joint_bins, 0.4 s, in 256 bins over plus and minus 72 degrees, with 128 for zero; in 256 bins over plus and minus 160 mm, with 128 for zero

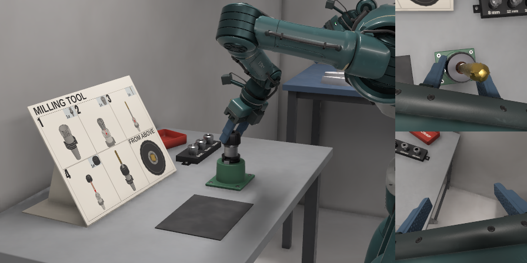R joints -27 50 69 131 -102 89 -27, 334 -478 294, 74 3 -67, 34 -88 34, 110. L joints 105 21 -120 117 -123 56 89, 450 22 130, 47 -18 -86, -36 -93 -1, 49. Torso joints 470. Base. Camera -41 1545 599, 35 -90 -28, -93 -36 0

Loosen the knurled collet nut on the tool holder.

128 128 128 128 128 128 128 255 121 105 138 107 149 170 191 87 128 128 128 128
